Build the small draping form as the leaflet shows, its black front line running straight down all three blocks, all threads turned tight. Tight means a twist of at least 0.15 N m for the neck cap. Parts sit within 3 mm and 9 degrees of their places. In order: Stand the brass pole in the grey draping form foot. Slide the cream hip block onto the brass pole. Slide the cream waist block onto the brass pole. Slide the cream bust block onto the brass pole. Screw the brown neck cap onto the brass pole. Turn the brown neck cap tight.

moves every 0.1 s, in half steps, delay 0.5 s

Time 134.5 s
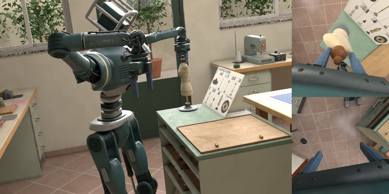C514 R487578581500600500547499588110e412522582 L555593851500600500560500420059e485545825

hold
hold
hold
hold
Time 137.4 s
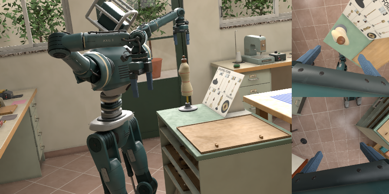C514 R487578581500600500547500588110e412522582 L555562851499600499560500420110e492530819

done
